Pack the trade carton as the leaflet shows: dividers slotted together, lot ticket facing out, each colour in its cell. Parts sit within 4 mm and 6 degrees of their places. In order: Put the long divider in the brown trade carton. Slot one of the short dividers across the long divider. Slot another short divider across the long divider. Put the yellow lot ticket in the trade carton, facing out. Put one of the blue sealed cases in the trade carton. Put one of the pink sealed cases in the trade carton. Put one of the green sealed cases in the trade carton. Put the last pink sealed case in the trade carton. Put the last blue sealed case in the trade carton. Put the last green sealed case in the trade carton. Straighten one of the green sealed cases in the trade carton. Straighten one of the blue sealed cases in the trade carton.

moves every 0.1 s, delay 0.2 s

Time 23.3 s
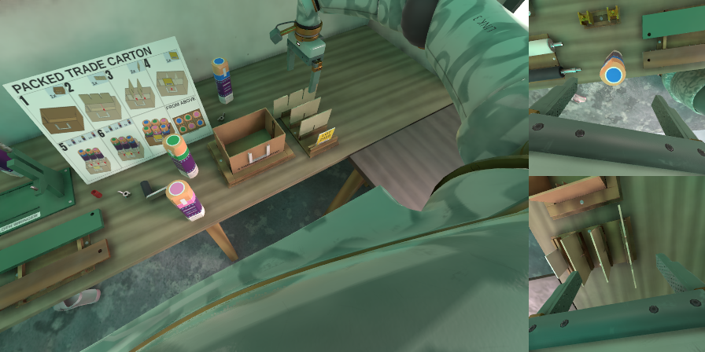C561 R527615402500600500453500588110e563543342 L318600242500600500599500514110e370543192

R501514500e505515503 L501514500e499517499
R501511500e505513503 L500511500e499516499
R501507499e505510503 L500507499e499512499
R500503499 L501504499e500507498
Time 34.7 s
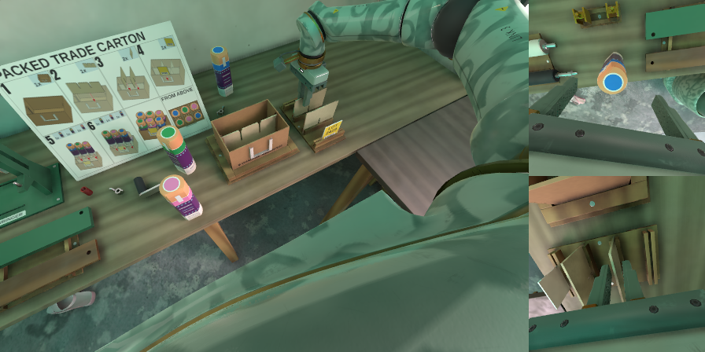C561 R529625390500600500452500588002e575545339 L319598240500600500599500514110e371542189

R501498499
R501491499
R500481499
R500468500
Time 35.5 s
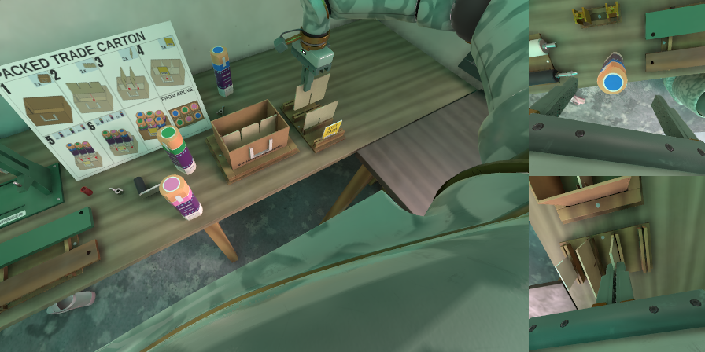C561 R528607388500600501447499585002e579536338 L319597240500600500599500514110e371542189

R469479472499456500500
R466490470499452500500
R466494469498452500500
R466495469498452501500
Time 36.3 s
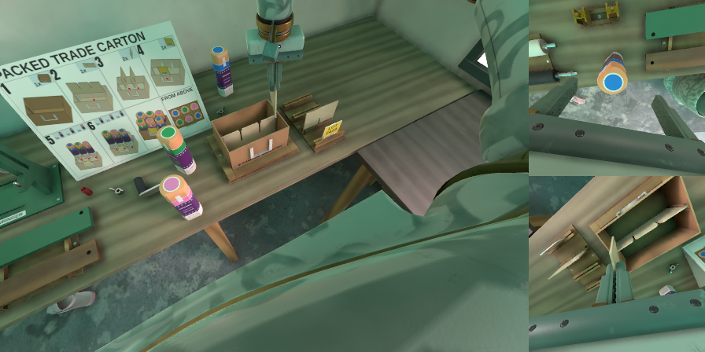C561 R502594365502600501404502472002e568526340 L319598240500600500599500514110e371542189

R493513493499489501500
R499510498
R500503500
hold
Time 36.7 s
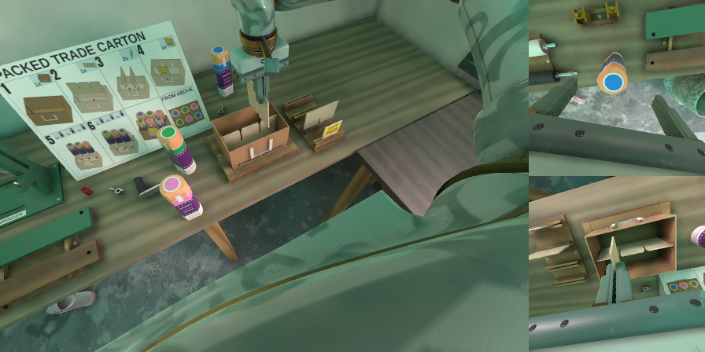C561 R497598360501600500413501451002e565527341 L319597240500600500599500514110e371542189

hold
R502504497502500502500
R504508494503500503500
R503511495
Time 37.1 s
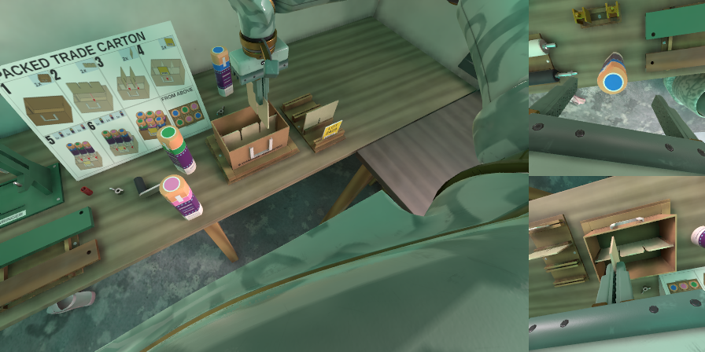C561 R497599360500600502413501452002e566528341 L319598240500600500599500514110e371542189

R501513498500500501500
R500518500
R500522500
R500528500
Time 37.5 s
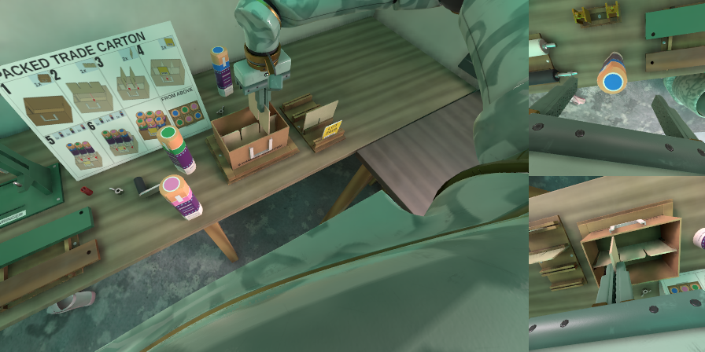C561 R498605359498600503412500452002e567531341 L319598240500600500599500514110e371542189

R500534500
R500534500
R500529500
R500521499
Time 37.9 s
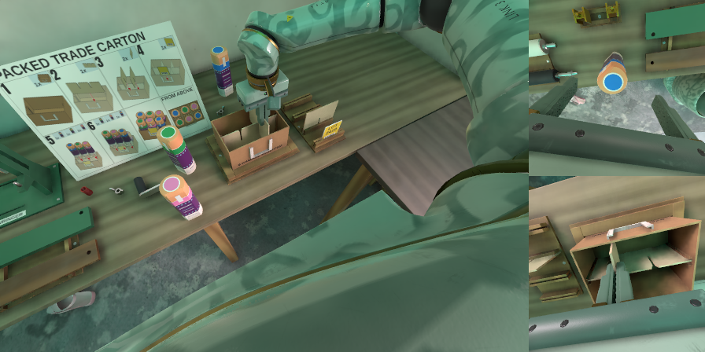C561 R497619360498600503412500452002e565538341 L319598240500600500599500514110e371542189

R501513499
R501506500
hold
hold
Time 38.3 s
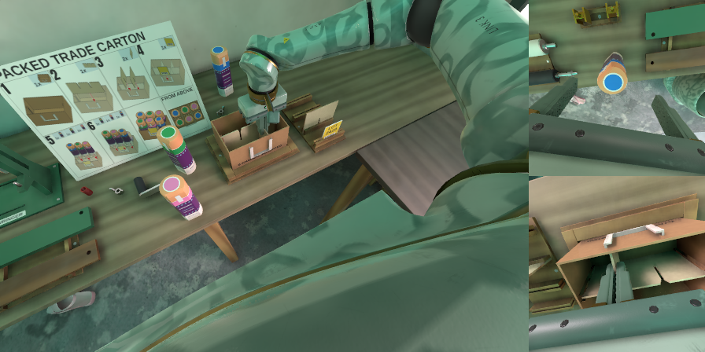C561 R497625360498600503413500452002e564542341 L319598240500600500599500514110e371542189

R500500500500500500518
hold
R500499500
hold
R501498500
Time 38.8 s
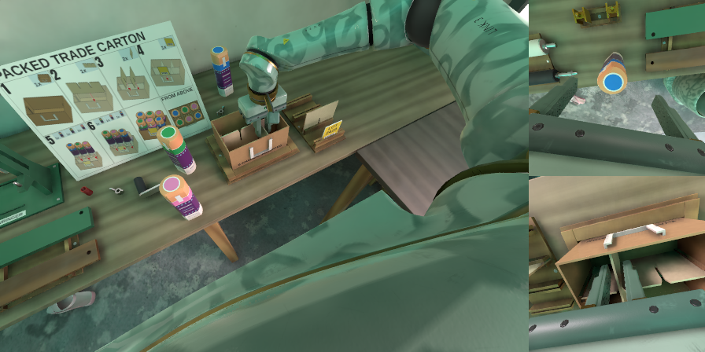C561 R497625360498600503413500452020e563542341 L319598240500600500599500514110e371542189

R501493500
R500487500
R500478500500501500500
R503471501500504500500
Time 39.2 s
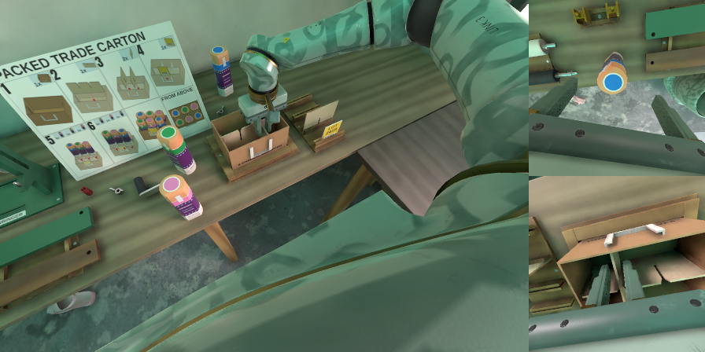C561 R498623360498600503412500452020e564541341 L319598240500600500599500514110e371542189

R514471505500516500500
R525477510499530500500
R533487514499539500500
R536496514499542499500
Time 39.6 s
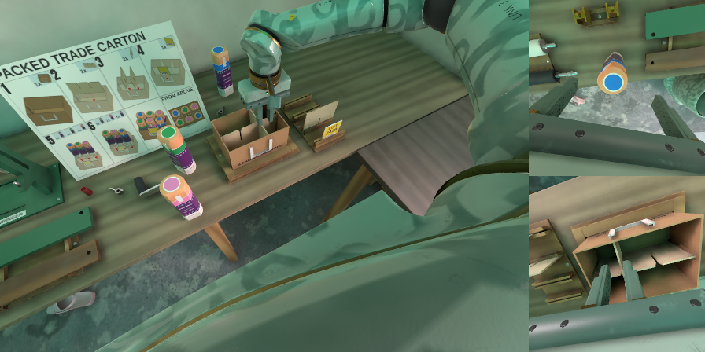C561 R502612361498600503406499467020e571535340 L319598240500600500599500514110e371542189

R536499514499543499500
R536499515500543499500
R536499515500543499500
R535500514500541499500
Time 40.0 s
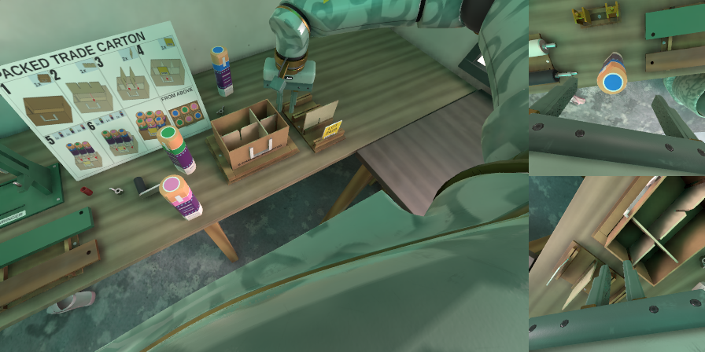C561 R517610368499600501404498528020e583536337 L319598240500600500599500514110e371542189

R531500513500537499500
R526499511500531499500
R520499508500523499500
R514500505500516499500
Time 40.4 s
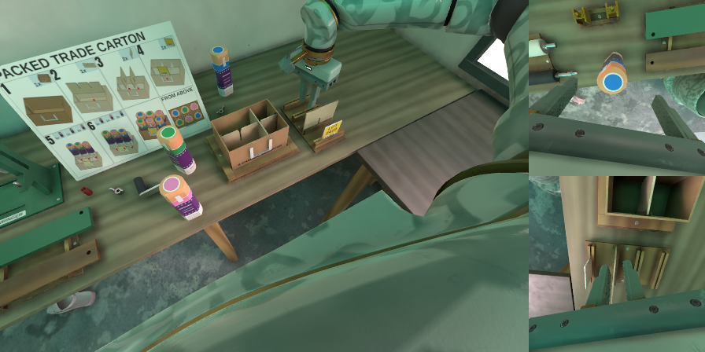C561 R531610374499600501436499576020e590537333 L319597240500600500599500514110e371542189

R507500502500508499500
R502499500500502500500
R500499500
hold
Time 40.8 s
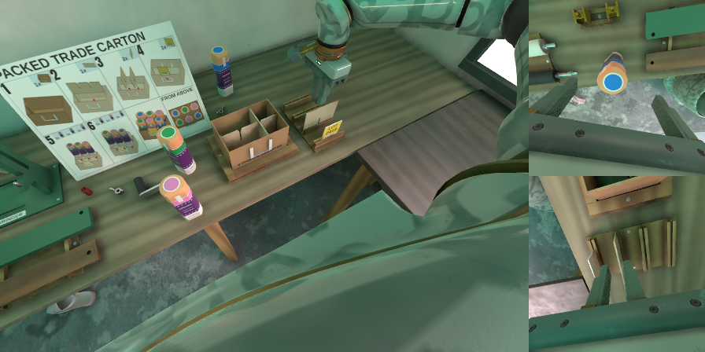C561 R536610376500600500452500588020e592537332 L319597240500600500599500514110e371542189

hold
hold
R501508501
R502517502
R503525501
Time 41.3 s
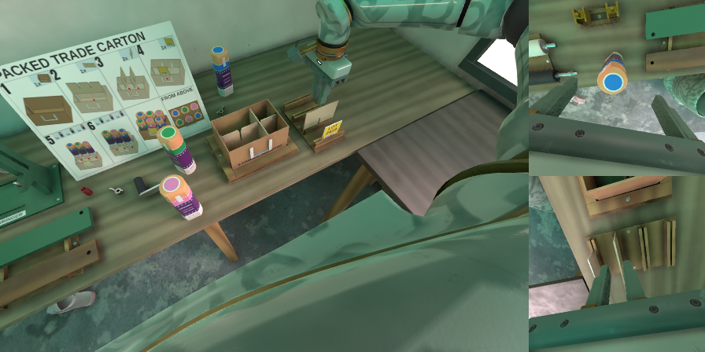C561 R536611376500600500452500588020e592538332 L319598240500600500599500514110e371542189

R502529500
R501525500
R500518500
R500509499
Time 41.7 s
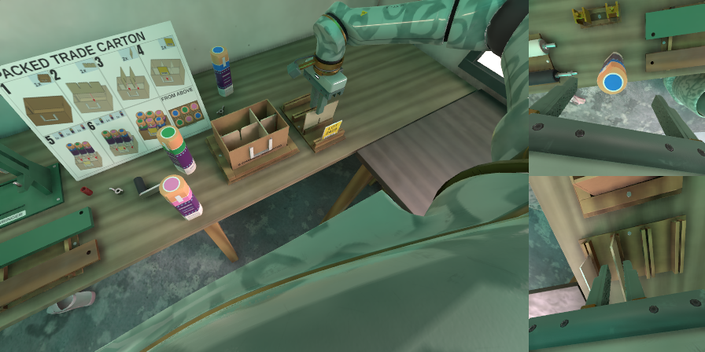C561 R537622376500600500452500588020e590543333 L319597240500600500599500514110e371542189

R501503499
R501500500
hold
hold
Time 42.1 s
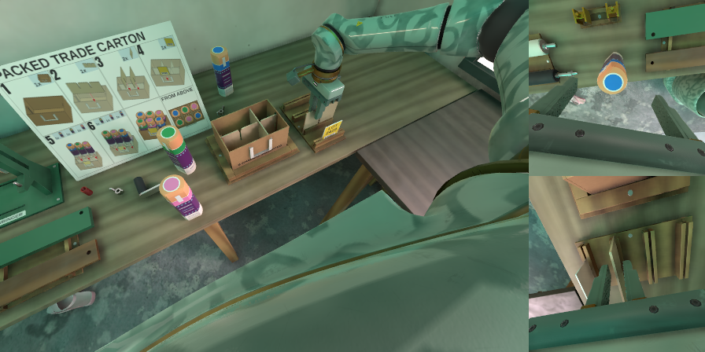C561 R537625377500600500452500588020e589544333 L319598240500600500599500514110e371542189

hold
R502499500
R504499501
hold
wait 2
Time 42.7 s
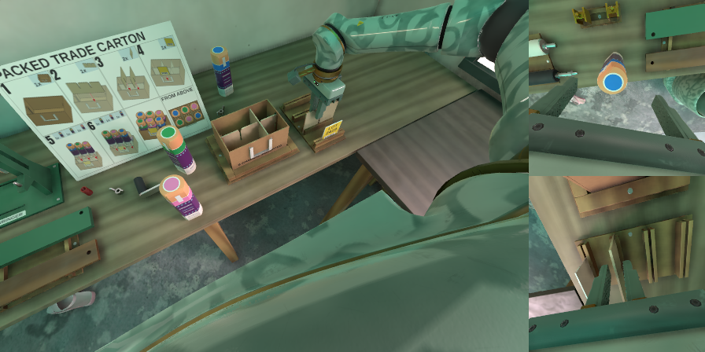C561 R538625377500600500452500588020e590544333 L319598240500600500599500514110e371542189

R500500500500500500480
hold
hold
hold
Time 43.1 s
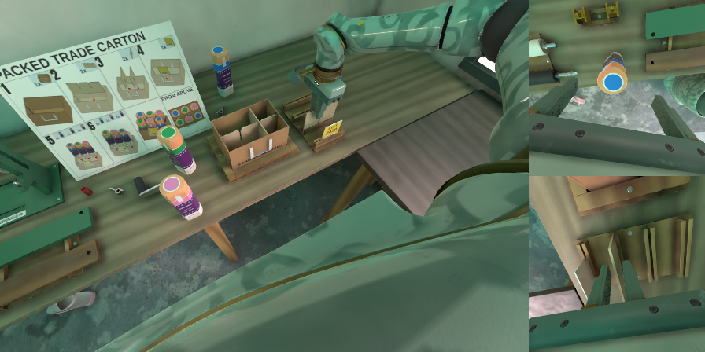C561 R538625377500600500452500588003e590544333 L319598240500600500599500514110e371542189

R500494499
R500486499
R500474499
R500462499
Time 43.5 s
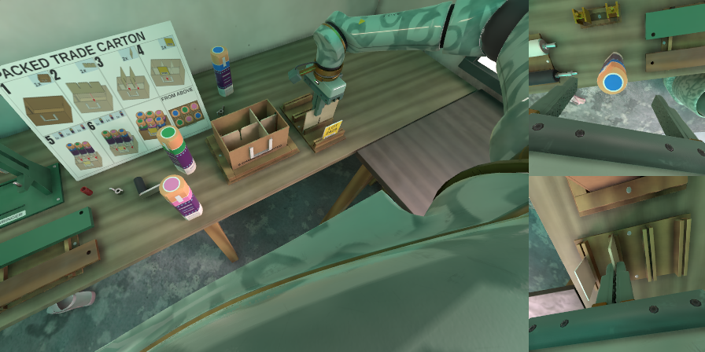C561 R538622377500600501452499588002e590543333 L319598240500600500599500514110e371542189

R495452498499495500500e502478500
R484447494499487500500
R468456487499474499500
R453473480499461499500
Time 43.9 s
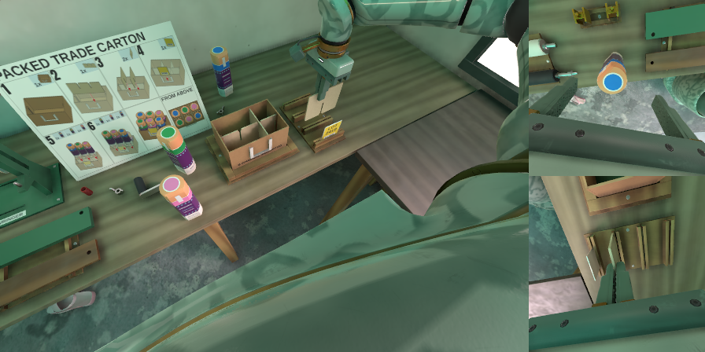C561 R534603376500600500444500583002e592534332 L319598240500600500599500514110e371543189

R443487476499452500500
R440493474499449501500
R440495474499448501500
R441495474499449501500
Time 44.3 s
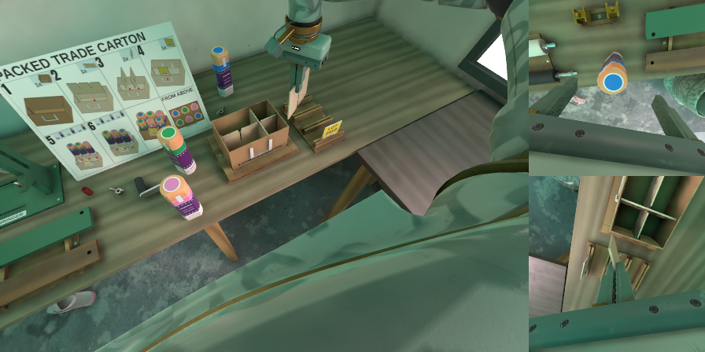C561 R512595366501600500405501531002e578529338 L319598240500600500599500514110e371543189

R446496476499454500500
R453499480499461500500
R467504486499472500500
R484512492499485501500
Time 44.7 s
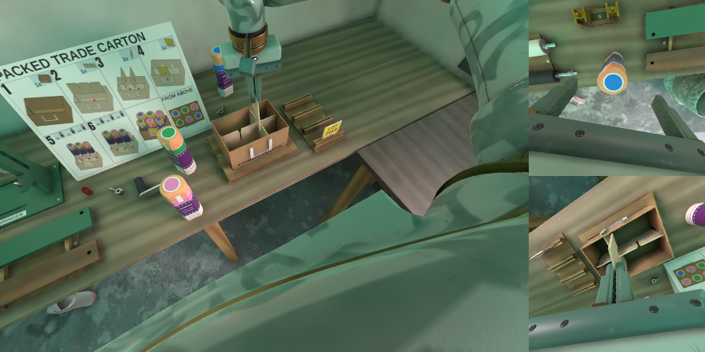C561 R488594356503600501407503465002e558526342 L319598240500600500599500514110e371543189

R496513497499495501500
hold
R500501500
hold
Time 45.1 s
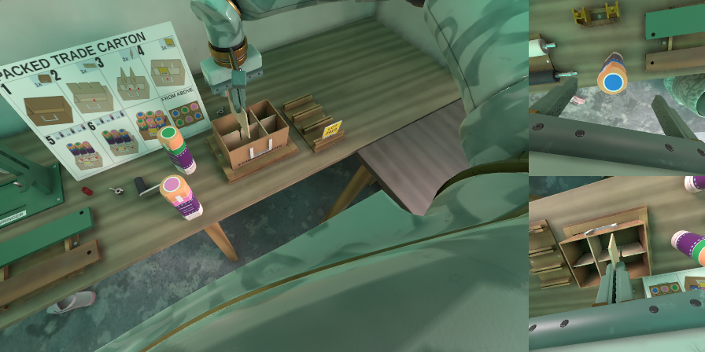C561 R484598353502600500412502452002e553529342 L319598240500600500599500514110e371543189

hold
R500503499501500502500
R500507498501499504500
R501511498
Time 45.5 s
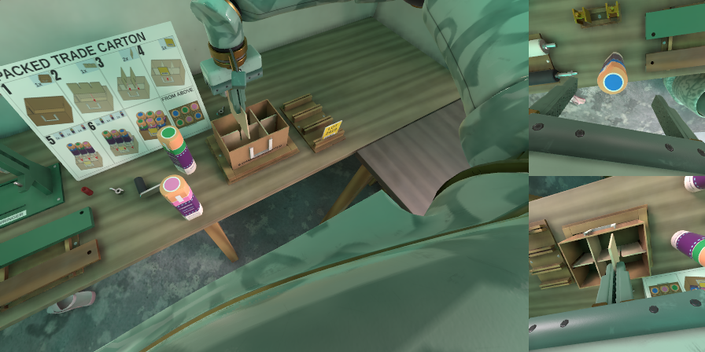C561 R484599353501600501412501452002e554529342 L319598240500600500599500514110e371543189

R501514499
R500518500
R500521500
R500528500
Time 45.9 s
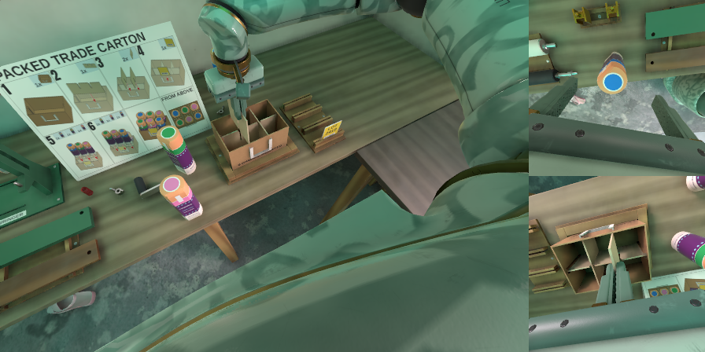C561 R484605353499600501413500451002e554533342 L319598240500600500599500514110e371543189

R500534499
R500534499
R500529500
R500521500
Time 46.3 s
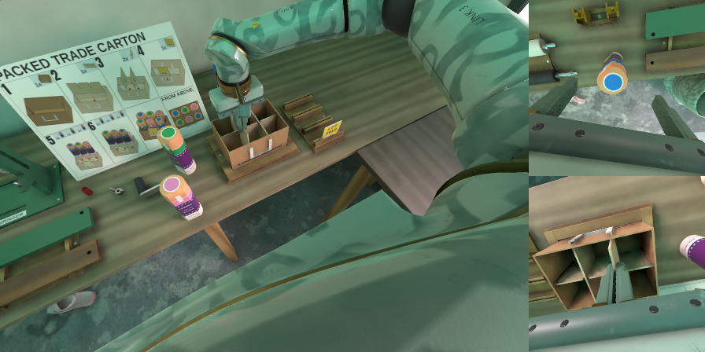C561 R483619353499600501413500451002e552540342 L319598240500600500599500514110e371543189

R501513499
R501506500
hold
hold
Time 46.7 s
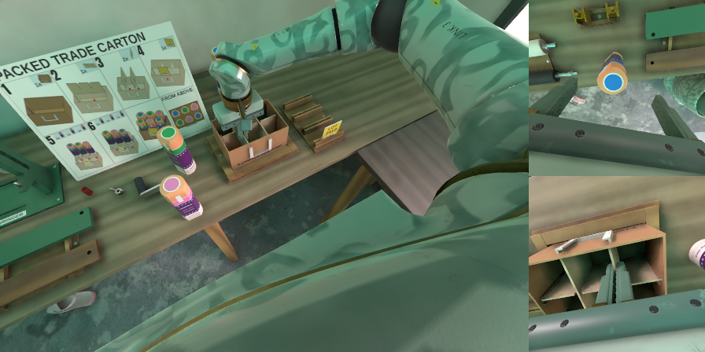C561 R483625353498600502413500451002e551544342 L319598240500600500599500514110e371543189

hold
R500501500500500500518
R500500500
hold
hold
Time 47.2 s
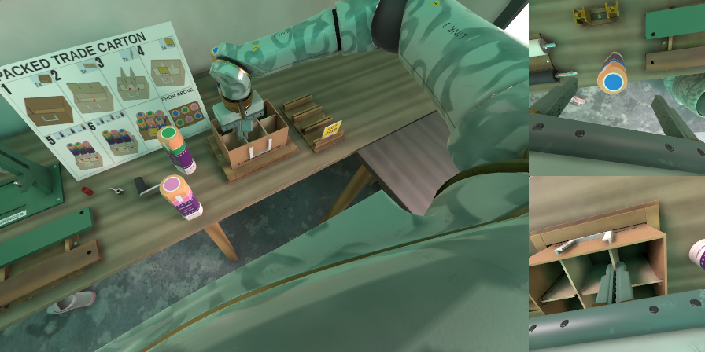C561 R483625353498600502413499451016e551544342 L319598240500600500599500514110e371543189

R501495500
R501489500
R501480500500501500500
R502470500500502500500
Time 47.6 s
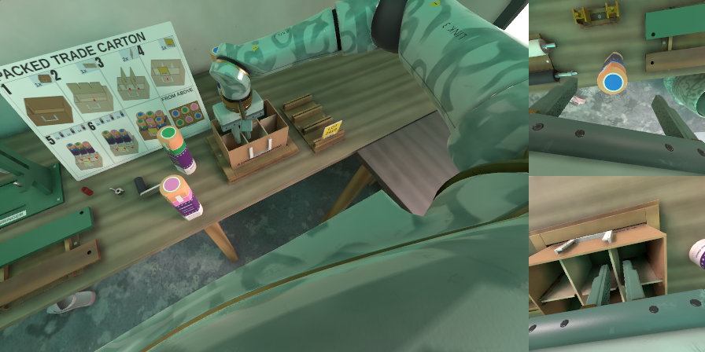C561 R483624354498600502413499451020e552543342 L319598240500600500599500514110e371543189

R514469503500510500500
R535477506499524499500
R552487509499536499500
R560496511499542499500
